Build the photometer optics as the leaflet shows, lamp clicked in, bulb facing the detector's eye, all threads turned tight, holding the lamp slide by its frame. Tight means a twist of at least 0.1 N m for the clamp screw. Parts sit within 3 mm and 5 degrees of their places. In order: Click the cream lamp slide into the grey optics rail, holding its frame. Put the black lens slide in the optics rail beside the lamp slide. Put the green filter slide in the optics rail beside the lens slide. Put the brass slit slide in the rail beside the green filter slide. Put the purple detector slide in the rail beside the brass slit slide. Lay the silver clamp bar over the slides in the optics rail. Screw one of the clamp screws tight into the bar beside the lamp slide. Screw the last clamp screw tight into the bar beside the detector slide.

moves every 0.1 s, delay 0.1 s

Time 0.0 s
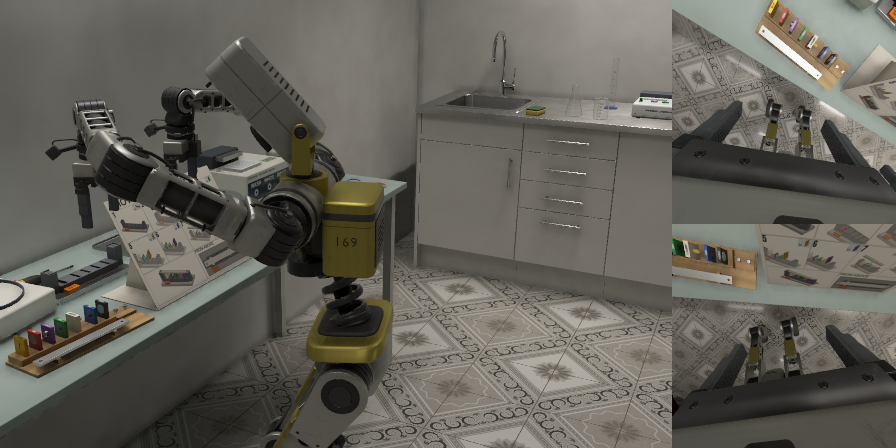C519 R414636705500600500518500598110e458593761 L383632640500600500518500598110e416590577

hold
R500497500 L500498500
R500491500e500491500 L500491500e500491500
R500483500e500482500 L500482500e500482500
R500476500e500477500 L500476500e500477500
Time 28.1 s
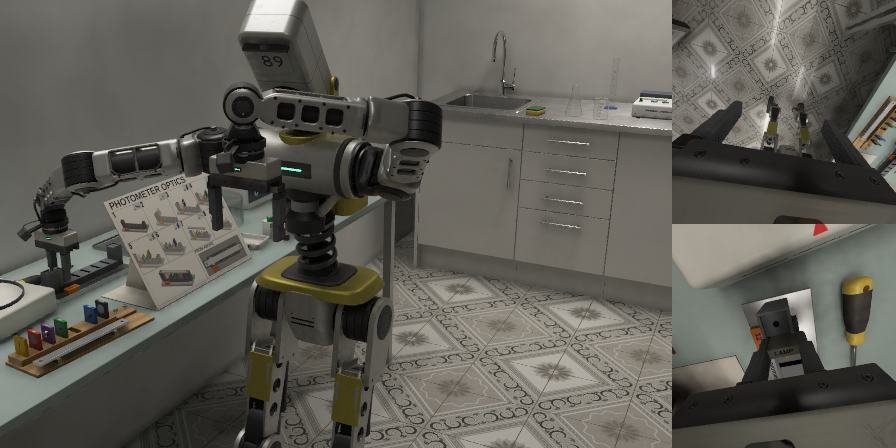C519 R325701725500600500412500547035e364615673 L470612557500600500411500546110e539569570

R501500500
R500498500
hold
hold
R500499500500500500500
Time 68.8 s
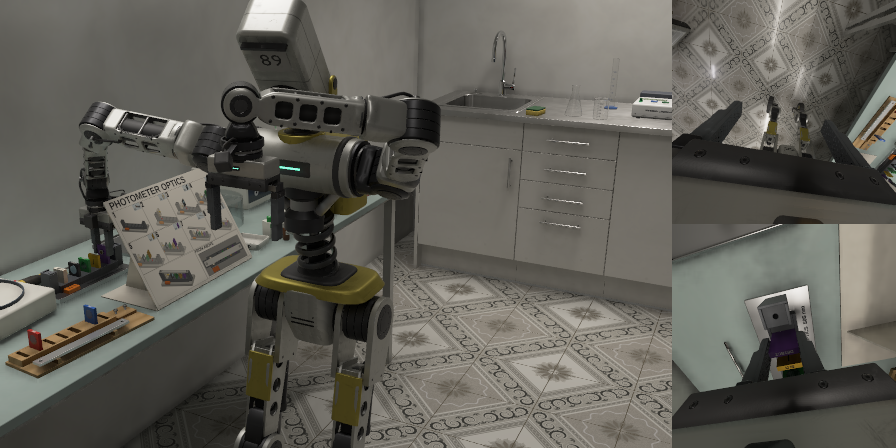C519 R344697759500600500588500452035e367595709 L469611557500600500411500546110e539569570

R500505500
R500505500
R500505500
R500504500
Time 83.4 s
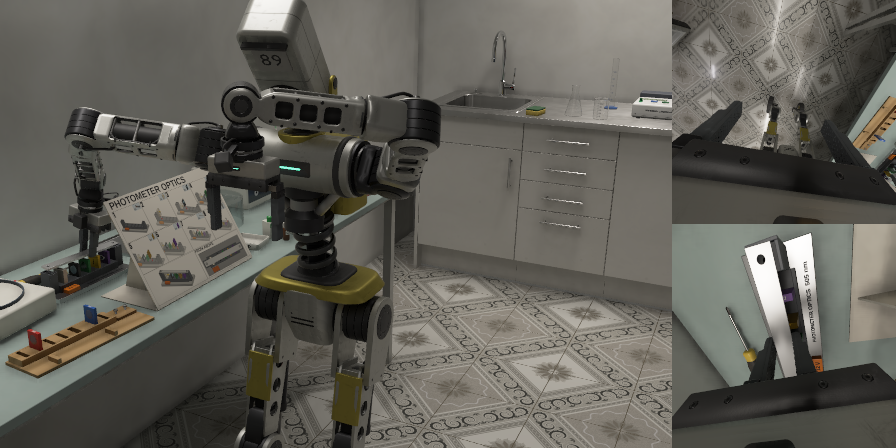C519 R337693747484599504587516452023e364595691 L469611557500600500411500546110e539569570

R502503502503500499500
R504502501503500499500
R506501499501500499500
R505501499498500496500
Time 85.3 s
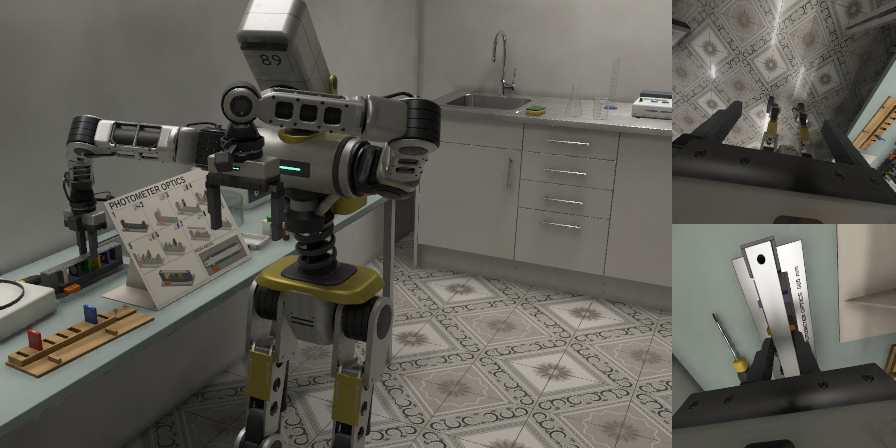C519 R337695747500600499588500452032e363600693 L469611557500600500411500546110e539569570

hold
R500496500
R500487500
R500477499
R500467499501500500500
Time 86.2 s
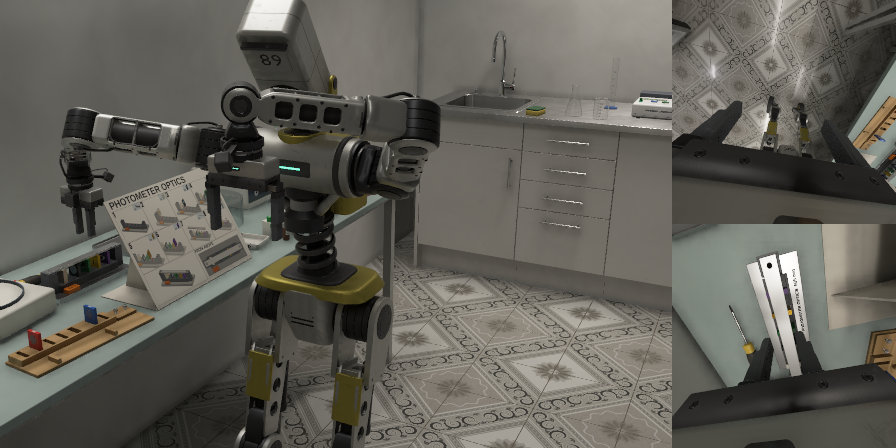C519 R337675747500600500588500452032e364592685 L469611557500600500411500546110e539569570

R502440498
R505441492500501499500
R511448481
R520461466e512485460
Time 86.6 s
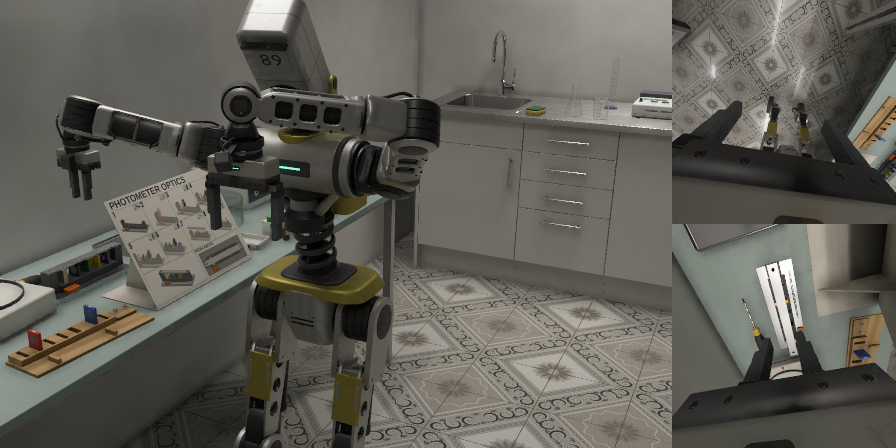C519 R338650745500600500587500451032e366584680 L469611557500600500411500546110e539569570

R526475454500501500500
R529487448
R531495446
R532500446500501499500
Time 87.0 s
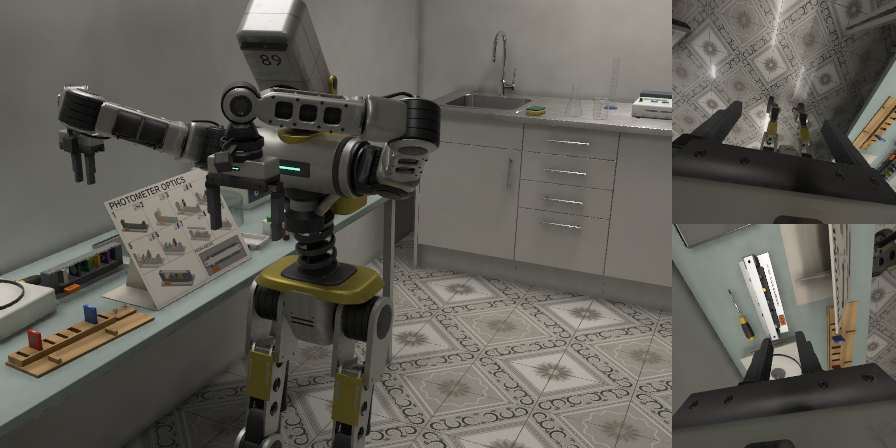C519 R348637728499600500587501450032e373579660 L469611557500600500411500546110e539569570

R532502446
R531504445
R531510446500501499500e542514452
R530519450
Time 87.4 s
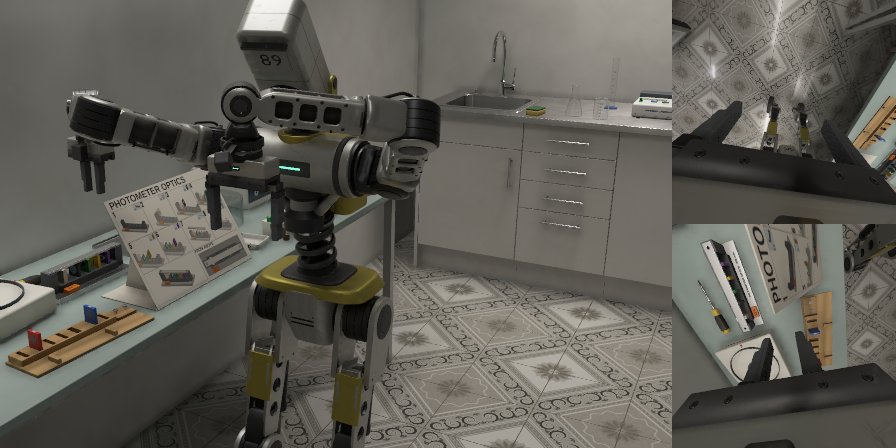C519 R360637705499600500586501449032e387579637 L469611557500600500411500546110e539569570

R525532458499501499500
R516547473
R508557487500501499500
R502561495
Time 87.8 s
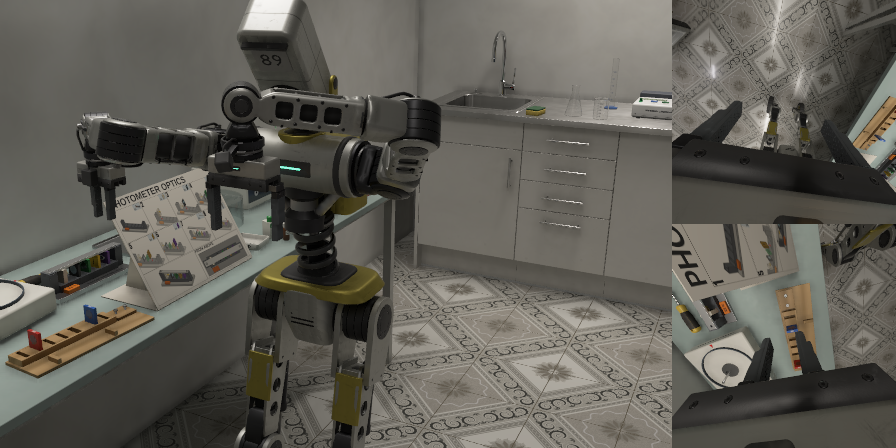C519 R370650687499600500585501448032e402588623 L469611557500600500411500546110e539569570

R500560499
R500557500
R500551500499501500500
R500545500
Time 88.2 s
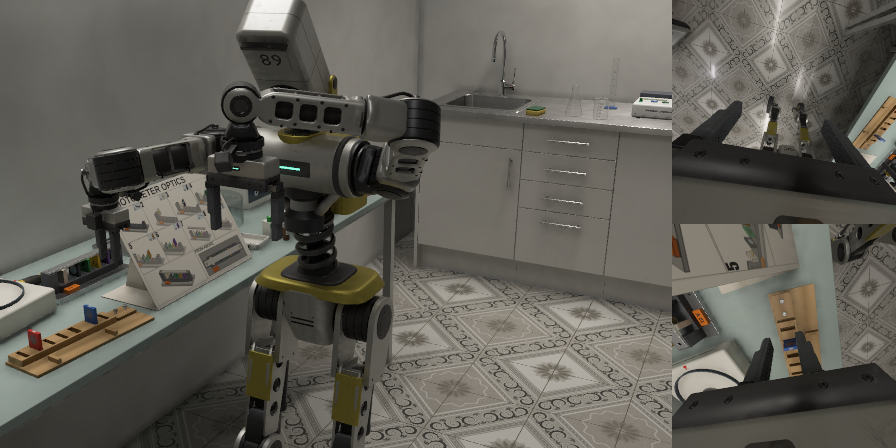C519 R371676686500600500585500447032e399602622 L469611557500600500411500546110e539569570

R500538501
R500531500
R500522500
R500511500
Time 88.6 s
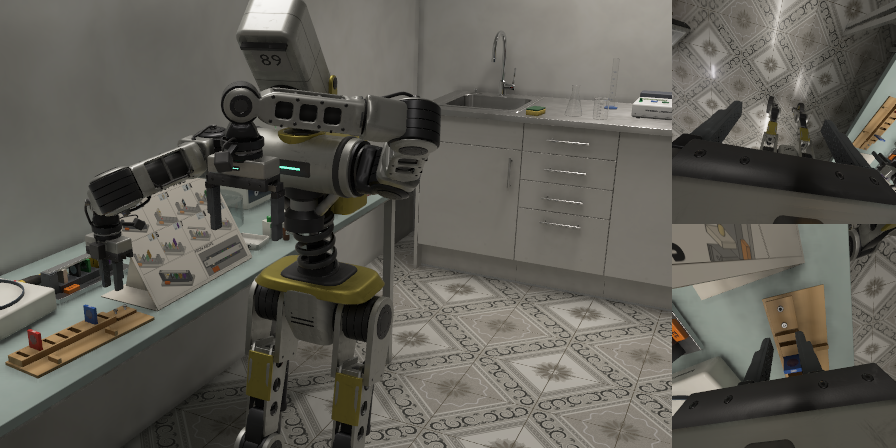C519 R371693686500600500585499447032e397613624 L469611557500600500411500546110e539569570

hold
hold
R501507500501500500500
R501516500
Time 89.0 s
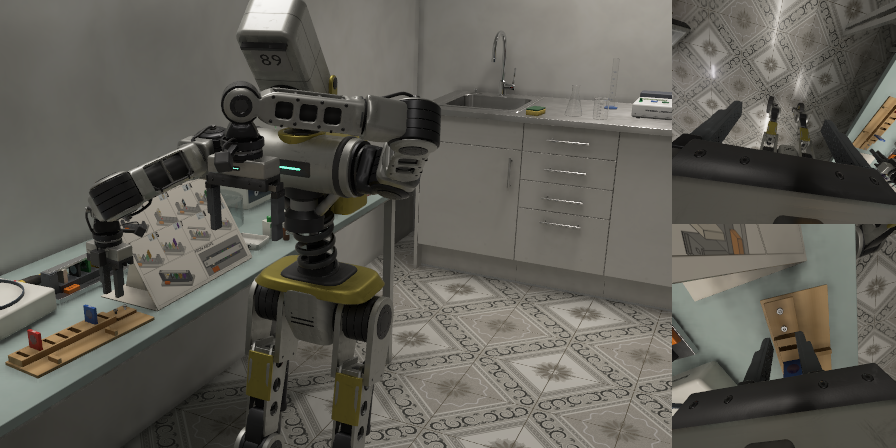C519 R371695686500600499585500447032e397615624 L469611557500600500411500546110e539569570

R501520500
R500519500
R500516500
R500513500
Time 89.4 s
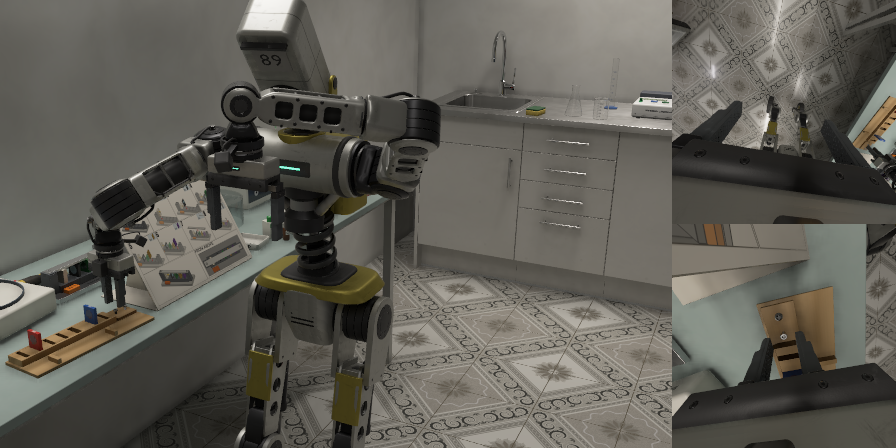C519 R371703686500600500585500447032e397620625 L469611557500600500411500546110e539569570

R500507500
hold
hold
R500500500500500501468
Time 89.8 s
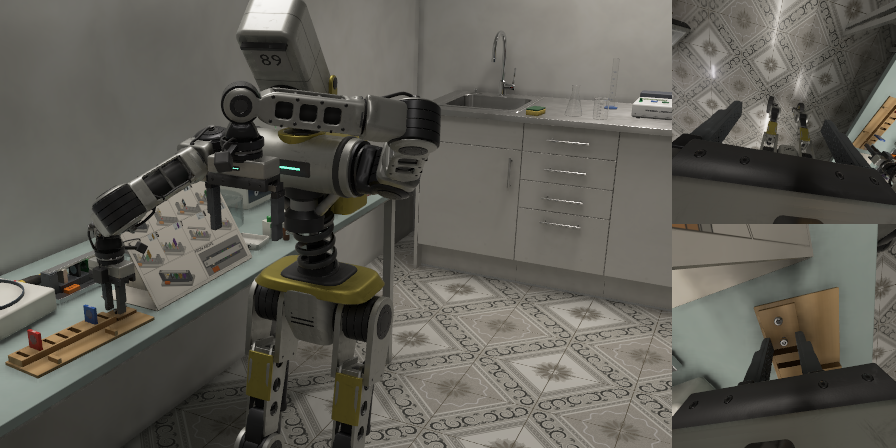C519 R371706686500600500585500447032e397622625 L469611557500600500411500546110e539569570

hold
R500500500500500500500
hold
R500499500
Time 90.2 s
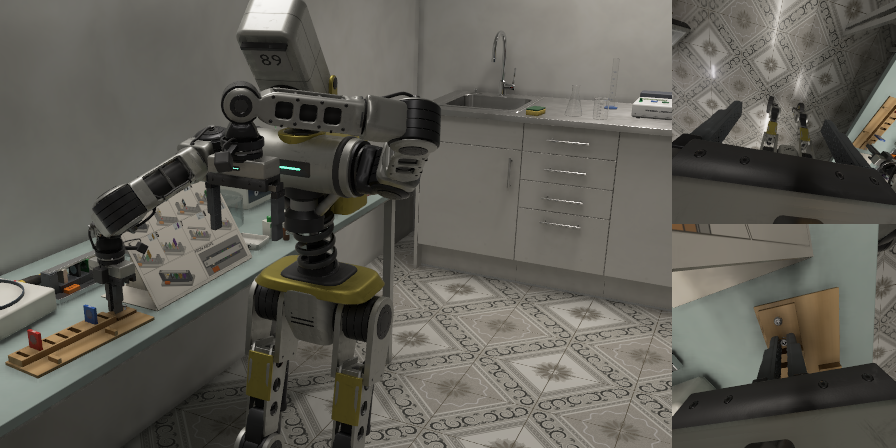C519 R371706686500600500585500447010e397622625 L469611557500600500411500546110e539569570

R500494500
R500487500e498488498
R500479500
R500472501500498500500
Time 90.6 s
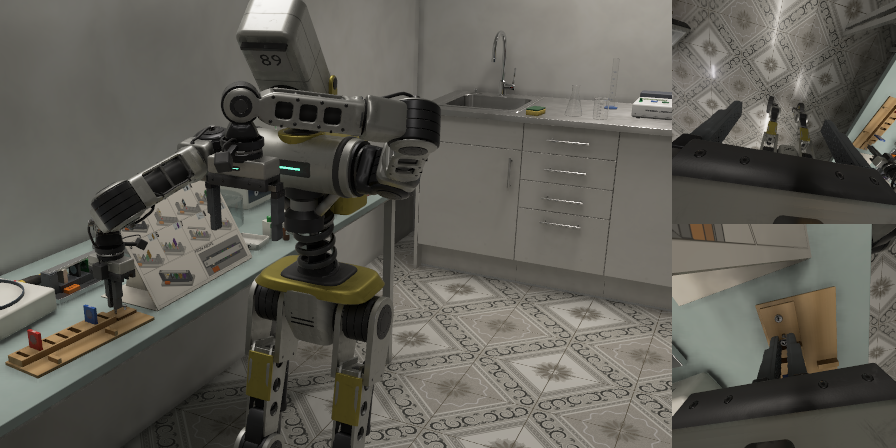C519 R371703686500600500585500447009e397620625 L469611557500600500411500546110e539569570

R498464501500493500500
R492460504500487500500
R478465513500482499500
R463474522500478499500
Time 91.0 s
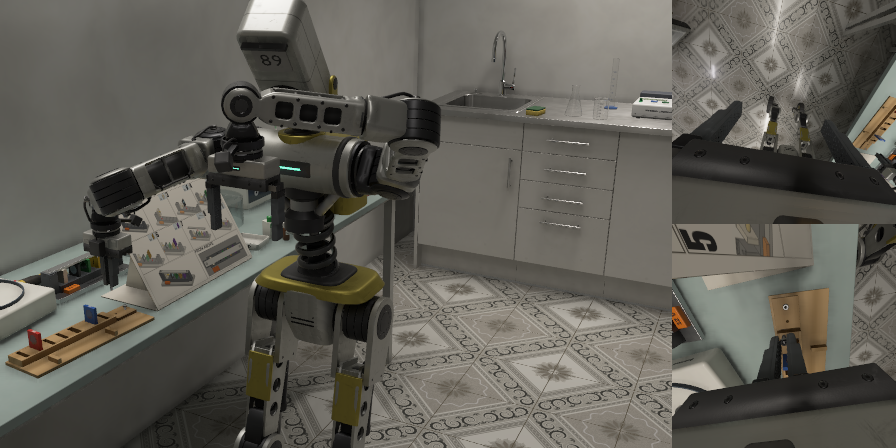C519 R369687687499600500591501458009e397612623 L469611557500600500411500546110e539569570

R453485528500475500500e464501529
R450494530500474500500
R450498531500474500500
R450499530500475501500
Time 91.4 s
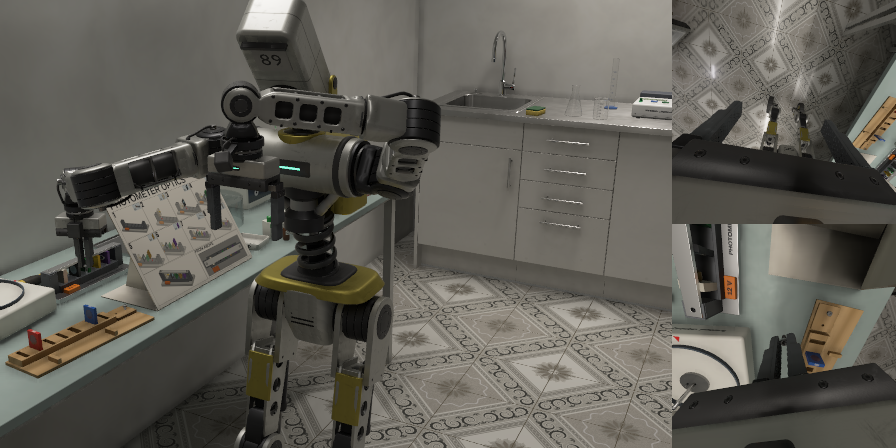C519 R349682699501600500600499494009e383612634 L469611557500600500411500546110e539569570

R453500528500477501500
R457501525500480501500
R463503522500485501500
R468506519500489501500
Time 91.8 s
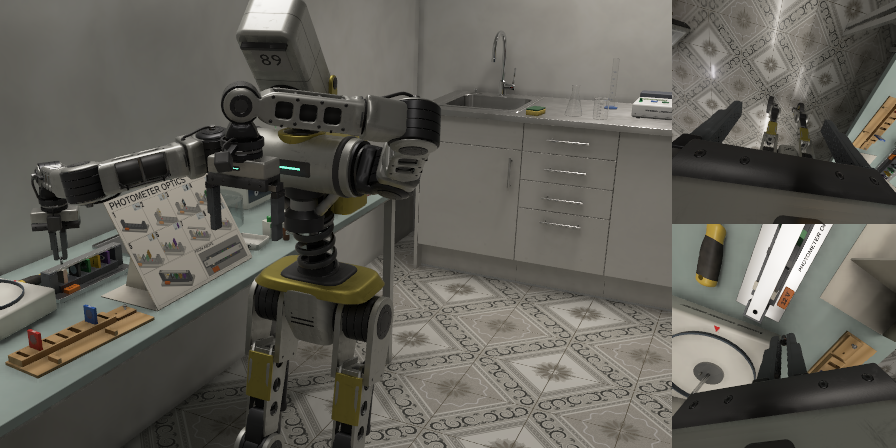C519 R330682711501600500597499526009e372615651 L469611557500600500411500546110e539569570

R476511514500494501500
R484513508
R492509504
hold
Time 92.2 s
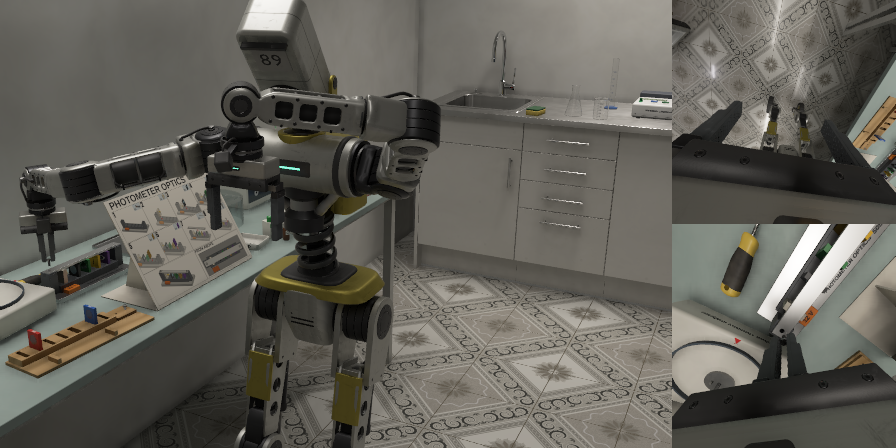C519 R322686717500600500594500533009e368618662 L469611557500600500411500546110e539569570

hold
R500500499
hold
R499502500
R500505501
